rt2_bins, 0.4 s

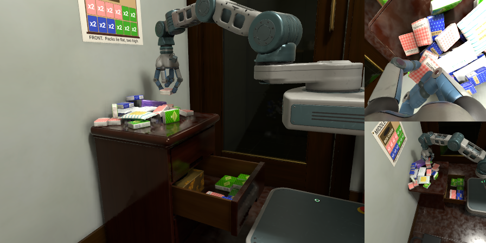R 712 -108 678, 1 -1 -100, 99 16 1, 38, tips 0 -28 158, -23 0 97, 0 29 158, 15 0 129. Base. Camera 45 853 793, 52 -83 -23, -85 -52 -4

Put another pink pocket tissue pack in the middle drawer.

0 115 131 129 128 128 137 218 128 128 128 128 128 128 128 128 128 128 128 128 128 128 128
